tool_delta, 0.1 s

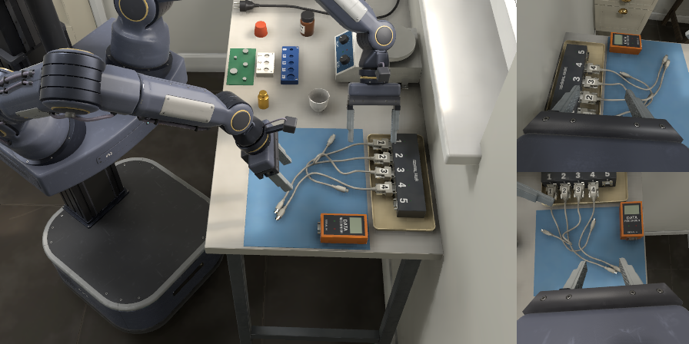R 22 1082 789, 47 88 0, 1 0 -100, 60. L 220 1099 897, -3 74 -68, -100 1 5, 85. Base. Camera 1189, -3 81 59, 100 3 0

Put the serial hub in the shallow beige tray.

R500500500 L516535472499500500500 B500500500
